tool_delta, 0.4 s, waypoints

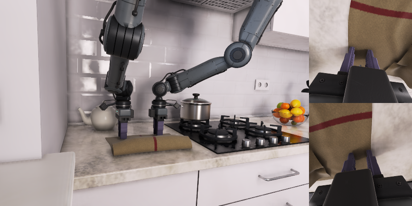R 26 244 878, 0 100 0, -36 0 93, 30. L -134 244 817, 0 100 0, 36 0 -93, 30. Base. Camera 261, 0 12 99, 100 -4 0

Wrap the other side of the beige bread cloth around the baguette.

R501496506500500500480 L500503506500500500490 B500500500
